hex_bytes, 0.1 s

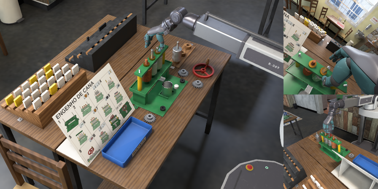R 56 1020 1371, -5 100 -9, -87 0 50, 60, tips 15 10 122, 21 86 123, 4 85 123, -13 86 120, -28 86 105. Base. Camera 1324, 0 70 71, 100 0 0

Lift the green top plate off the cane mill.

7F180F8108008008005B6800800800800800800800800800800800800800800800800800800
